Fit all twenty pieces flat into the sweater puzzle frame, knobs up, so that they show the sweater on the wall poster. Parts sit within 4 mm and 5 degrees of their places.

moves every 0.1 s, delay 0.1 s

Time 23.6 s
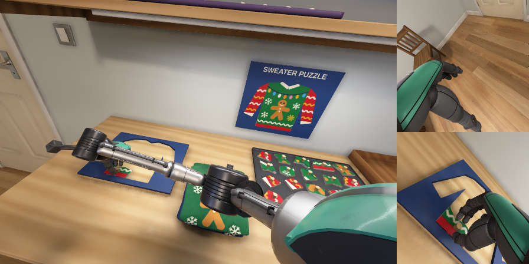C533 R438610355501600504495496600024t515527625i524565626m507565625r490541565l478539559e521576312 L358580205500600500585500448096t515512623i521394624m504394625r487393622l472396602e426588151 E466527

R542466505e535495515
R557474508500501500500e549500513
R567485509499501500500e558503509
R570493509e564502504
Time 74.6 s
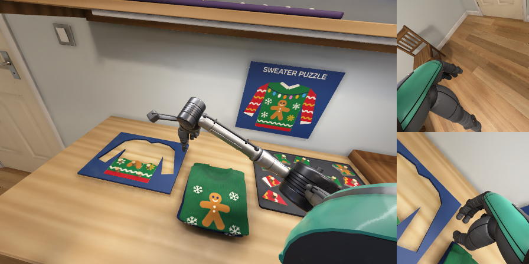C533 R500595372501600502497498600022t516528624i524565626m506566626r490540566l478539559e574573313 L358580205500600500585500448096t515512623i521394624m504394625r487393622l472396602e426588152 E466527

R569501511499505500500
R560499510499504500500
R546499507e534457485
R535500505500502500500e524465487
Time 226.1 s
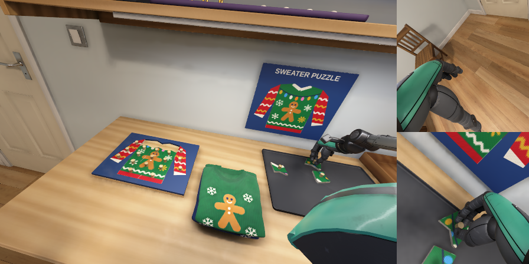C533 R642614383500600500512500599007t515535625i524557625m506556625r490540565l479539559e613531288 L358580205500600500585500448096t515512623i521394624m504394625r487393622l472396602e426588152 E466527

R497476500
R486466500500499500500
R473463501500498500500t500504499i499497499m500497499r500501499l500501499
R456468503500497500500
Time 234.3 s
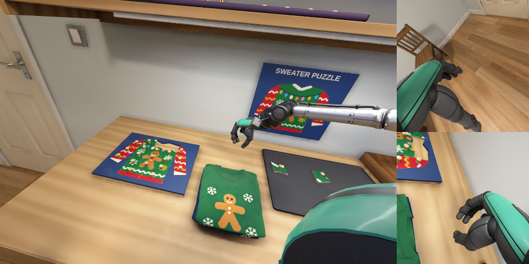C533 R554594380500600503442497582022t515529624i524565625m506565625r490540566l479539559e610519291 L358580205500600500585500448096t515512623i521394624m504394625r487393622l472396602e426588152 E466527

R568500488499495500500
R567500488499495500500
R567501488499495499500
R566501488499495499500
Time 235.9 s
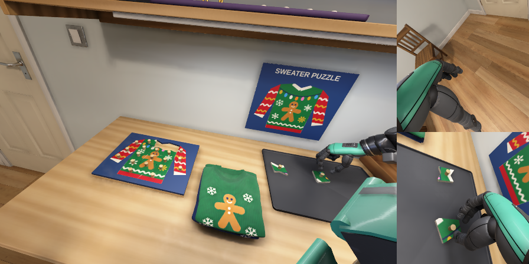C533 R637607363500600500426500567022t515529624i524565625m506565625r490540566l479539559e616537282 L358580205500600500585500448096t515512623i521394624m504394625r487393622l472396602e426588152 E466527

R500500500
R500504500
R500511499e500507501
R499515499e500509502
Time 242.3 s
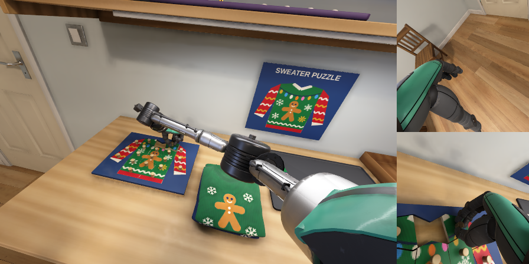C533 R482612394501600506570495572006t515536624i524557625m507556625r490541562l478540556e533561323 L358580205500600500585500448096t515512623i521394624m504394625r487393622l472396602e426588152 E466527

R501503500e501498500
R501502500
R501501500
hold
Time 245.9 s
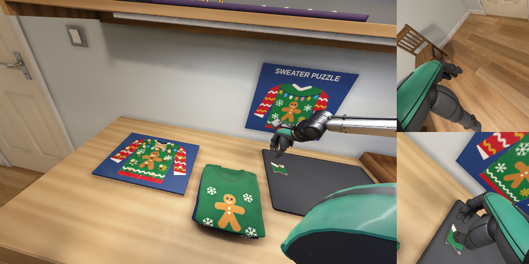C533 R590599373500600500509500600022t515528625i524565626m507565625r490541566l479539559e614514278 L358580205500600500585500448096t515512623i521394624m504394625r487393622l472396602e426588152 E466527

R521521497500496500500
R509519498
R502511499
hold
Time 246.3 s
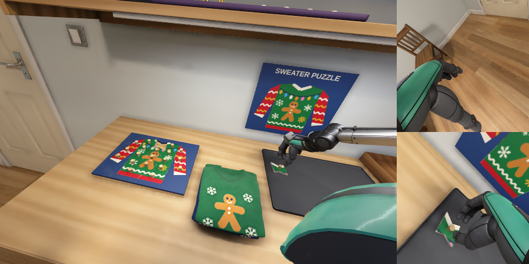C533 R597607372500600500504500600022t515528625i524565626m507565625r490541566l479539559e614514278 L358580205500600500585500448096t515512623i521394624m504394625r487393622l472396602e426588152 E466527

hold
R499500500
hold
R499501500
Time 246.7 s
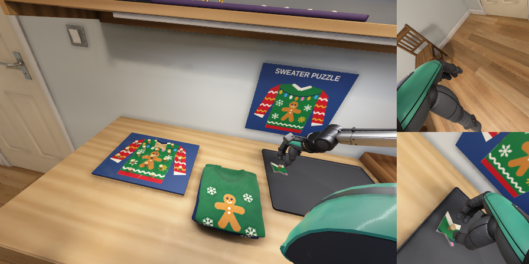C533 R597607372500600500504500600022t515528625i524565626m507565625r490541566l479539559e614514278 L358580205500600500585500448096t515512623i521394624m504394625r487393622l472396602e426588152 E466527

R499506500
R498513500
R498514500
R499512500t500503500i500497500m500498501
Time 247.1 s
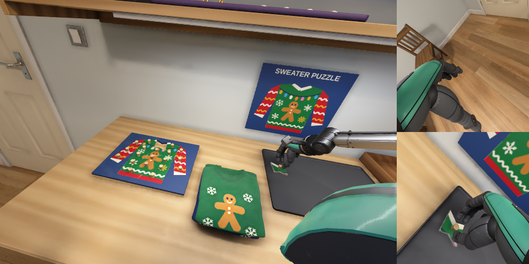C533 R597611372500600500504500600022t515528625i524565626m507565625r490541566l479539559e614516279 L358580205500600500585500448096t515512623i521394624m504394625r487393622l472396602e426588152 E466527

R500508500t500504499i499497499m500499500
R500505500t500505499m500499500r500500498l500500498
R500503500t500505500i500495500m500496500r500500501l501500500
Ri500497500m500495500
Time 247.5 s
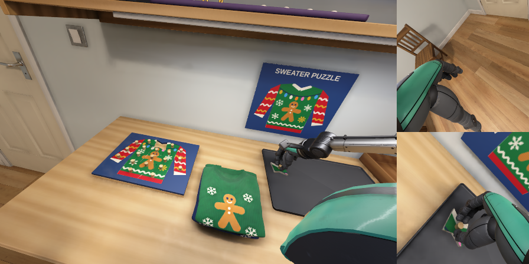C533 R597614372500600500504500600016t515532624i523562625m507564625r490541565l479539559e614518281 L358580205500600500585500448096t515512623i521394624m504394625r487393622l472396602e426588152 E466527

Rt500503500i500496500m500495500l500500501
Rt500505500i500495500m500495500
Rm500495500
Rt500499500i500495500m500495500
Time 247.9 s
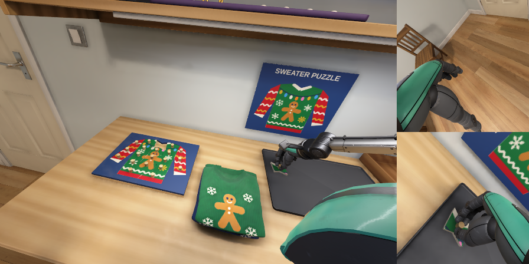C533 R597615372500600500504500600007t515536625i524557626m507558626r490541566l479539559e614518281 L358580205500600500585500448096t515512623i521394624m504394625r487393622l472396602e426588152 E466527

Rt500504498i499499499m500498498r500500499
R500497500m500499498r500500497l500500498
R500487500m500500499
R498476500r500500497l501500497
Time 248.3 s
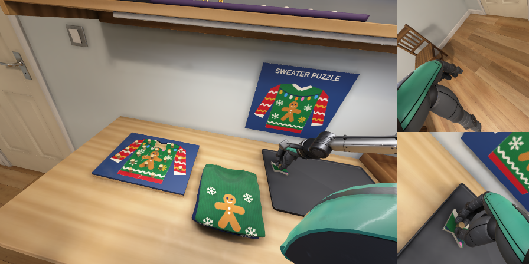C533 R597614372500600500504500600006t515536624i523556625m507557625r490541565l478539558e614518281 L358580205500600500585500448096t515512623i521394624m504394625r487393622l472396602e426588152 E466527

R487466502
R472462505
R455468509500499500500
R442479511
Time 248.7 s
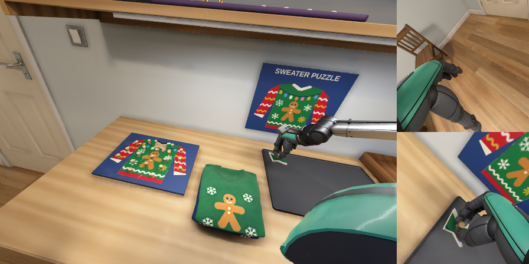C533 R589599374500600500504500600006t515537624i523557625m507558625r491540563l479539556e614513278 L358580205500600500585501448096t515512623i521394624m504394625r487393622l472396602e426588152 E466527

R435488512
R433493512
R433496512500499500500
R433498513
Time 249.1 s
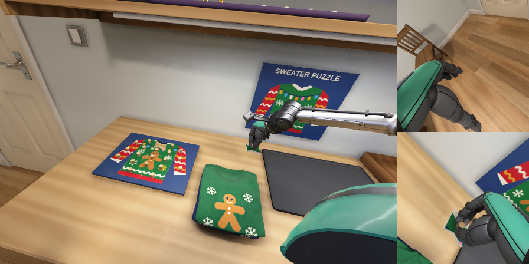C533 R561595379500600500503500600006t515537624i523557625m507558625r491540563l479539556e612521288 L358580205500600500585500448096t515512623i521394624m504394625r487393622l472396602e426588152 E466527

R433499513
R433500512
R433499512500499500500e460544538
R432499512e452538536
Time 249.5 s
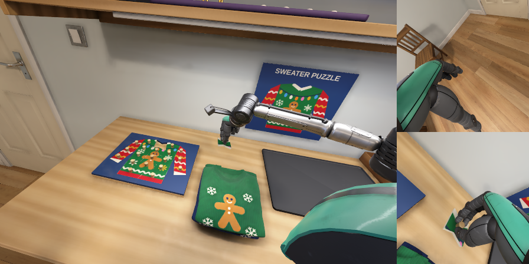C533 R532595384500600499502501600006t515537624i523557625m507558625r491540563l479539556e602540305 L358580205500600500585500448096t515512623i521394624m504394625r487393622l472396602e426588152 E466527

R432499512501499500500
R432501511
R433501512
R433503512501499500500
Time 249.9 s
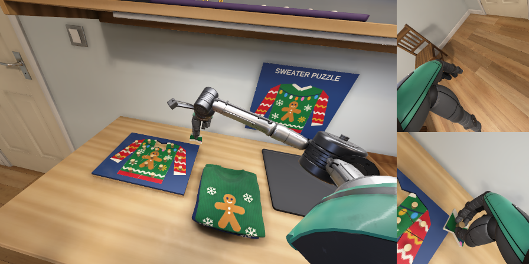C533 R503595390500600499501501600006t515537624i523557625m507558625r491540563l479539556e579555319 L358580205500600500585500448096t515512623i521394624m504394625r487393622l472396602e426588152 E466527

R436507511
R440511510501499501500
R451516509e452501503
R463520507
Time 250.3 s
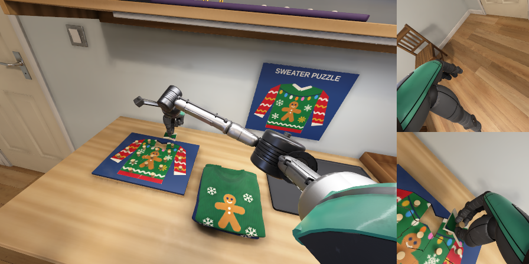C533 R477598395500600499500501600006t515537624i523557625m507558625r491540563l479539556e552559325 L358580205500600500585500448096t515512623i521394624m504394625r487393622l472396602e427588152 E466527

R480520504
R492519502
R499513501
hold
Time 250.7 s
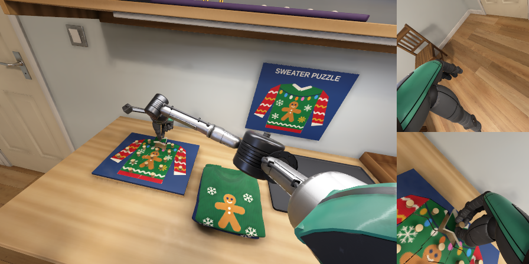C533 R469606396500600500500500600006t515537624i523557625m507558625r491540563l479539556e541560325 L358580205500600500585500448096t515512623i521394624m504394625r487393622l472396602e426588152 E466527

hold
hold
R500505500503498499500
R500509500505497499500t500502500m499498499r499501499l500501499
R500510500
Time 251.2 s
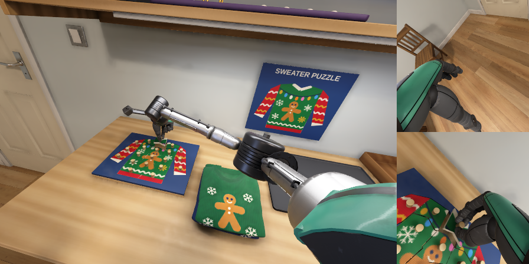C533 R469607397500600502499498600006t515537624i523557625m507558625r491540563l479539556e541561324 L358580205500600500585500448096t515512623i521394624m504394625r487393622l472396602e426588152 E466527

R500508499
R499506499
R500504500
R500504500
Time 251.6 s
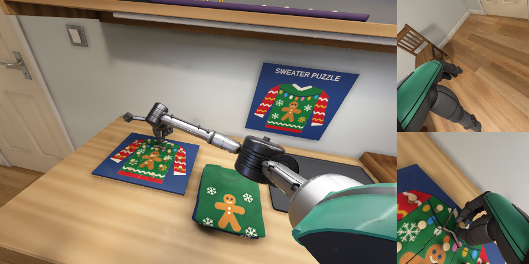C533 R469611397500600505497495600006t515536624i523557625m506557625r490541562l479540555e542563324 L358580205500600500585500448096t515512623i521394624m504394625r487393622l472396602e426588152 E466527

R500504500
R500504500
R501504500
R501503499
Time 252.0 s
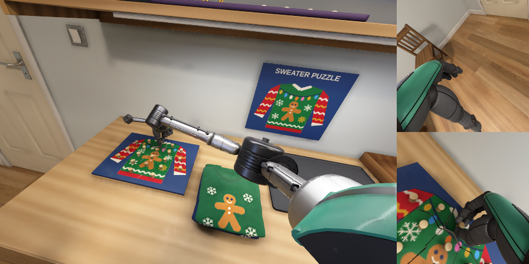C533 R469613397500600505497495600006t515536624i523557625m506557625r490541562l479540555e541563324 L358580205500600500585500448096t515512623i521394624m504394625r487393622l472396602e426588152 E466527

R500502500
R500501500
hold
hold
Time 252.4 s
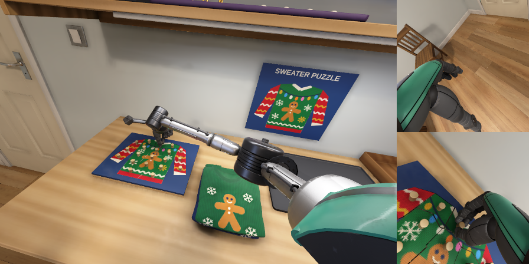C533 R469614397500600505497495600006t515536624i523557625m506557625r490541562l479540555e541564324 L358580205500600500585500448096t515512623i521394624m504394625r487393622l472396602e426588152 E466527

Ri500499500m500499500
Rt500501500
Rt500499500i500501500m500501500
Rt500498500
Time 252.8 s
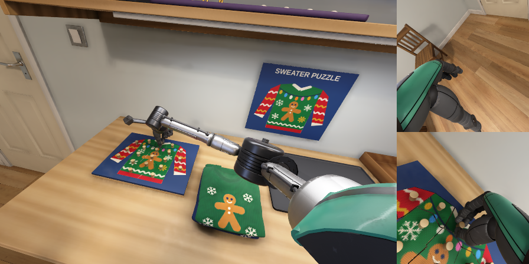C533 R469614397500600505498495600007t515536624i523558625m506559625r490541562l479540555e541564323 L358580205500600500585500448096t515512623i521394624m504394625r487393622l472396602e426588152 E466527

Rt500497500i500502500m500502500
Rt500496500i500503500m500503500
Rt500492500i500506500m500506500r500500501l500500501
Rt500490501i500506500r500500502l500500502
Rt500491500r500499503
Rt500492501r500499503l500500502
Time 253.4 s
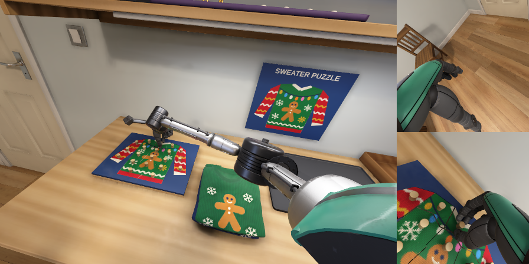C533 R469614397500600505498495600017t515532624i523563625m506564625r490541562l478540556e542564323 L358580205500600500585500448096t515512623i521394624m504394625r487393622l472396602e426588152 E466527

R500498499i500501500r500500502
R500488499t500493501r500500502
R501475499t500494501r500500501l500499501
R506460498t500501500
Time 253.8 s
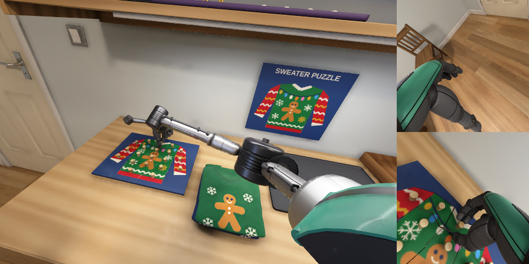C533 R469612396500600505497495600025t515525624i524565625m506565625r490541565l478540558e542563324 L358580205500600500585500448096t515512623i521394624m504394625r487393622l472396602e426588152 E466527

R512450495500502500500t500504500l501499501e515482507
R526448490500504500500
R540452484499505500500t500501500i500503500m500503500
R553464480498507500500t500499500
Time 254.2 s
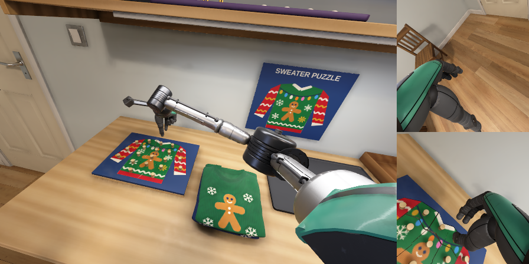C533 R475593394500600505500495600023t515527625i524565625m506565625r490540566l479539559e549557326 L358580205500600500585500448096t515512623i521394624m504394625r487393622l472396602e427588152 E466527

R560475477498508500500t500498500
R564487475498508500500t500496500i500503500m500504500e558490487
R565494474498508500500t500498500i500502500m500502500e559486482
R565498474497509500500t500495500i500505500m500505500e559482476
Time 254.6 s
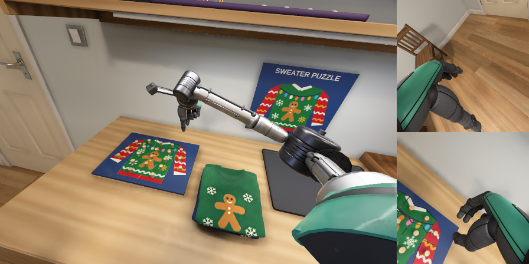C533 R495582386500600504509496599027t515526625i524568625m506568625r490540566l479539559e571554323 L358580205500600500585500448096t515512623i521394624m504394625r487393622l472396602e426588152 E466527

R565499474497509500500t500498500i500502500m500502500
R563500475498509500500t500494500i500505500m500505500
R560500476498508500500t500498500i500501500m500502500
R551500479498507500500t500494500i500506500m500506500
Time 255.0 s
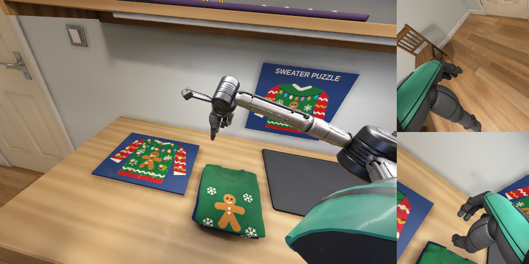C533 R525581373500600502524498597036t515521625i524572625m506572625r490540566l479539559e596544310 L358580205500600500585500448096t515512623i521394624m504394625r487393622l472396602e426588152 E466527

R542500483498506500500t500499500i500502500m500501500
R531500488498504500500t500494500i500507500m500506500
R521500492
R510500496499501499500i500504500
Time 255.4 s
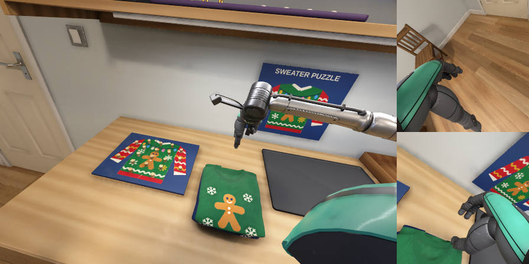C533 R543581366500600501532499595045t515517625i524577625m506577625r490540566l479539559e608529296 L358580205500600500585500448096t515512623i521394624m504394625r487393622l472396602e426588152 E466527

hold
R500500500
hold
hold
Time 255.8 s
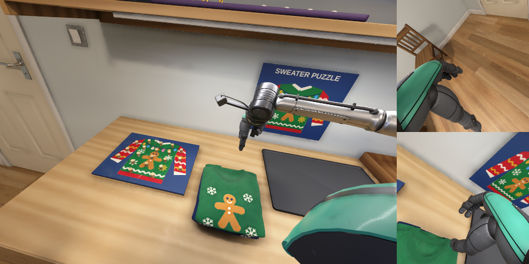C533 R546581364500600500533500595053t515513625i524581625m506581626r490540566l479539559e610527294 L358580205500600500585500448096t515512623i521394624m504394625r487393622l472396602e426588152 E466527

hold
hold
hold
hold
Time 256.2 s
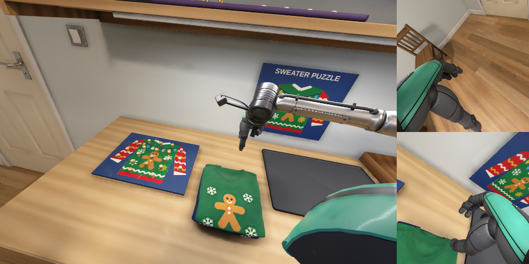C533 R546581364500600500533500595053t515513625i524581625m506581626r490540566l479539559e610527294 L358580205500600500585500448096t515512623i521394624m504394625r487393622l472396602e426588152 E466527

hold
hold
hold
hold
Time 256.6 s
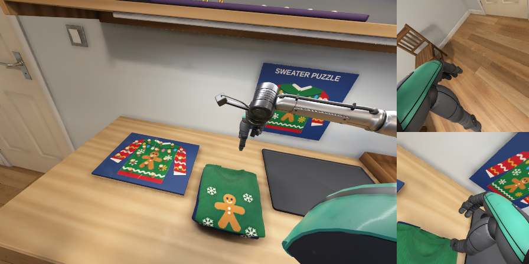C533 R546581364500600500533500595053t515513625i524581625m506581626r490540566l479539559e610527294 L358580205500600500585500448096t515512623i521394624m504394625r487393622l472396602e426588152 E466527

done
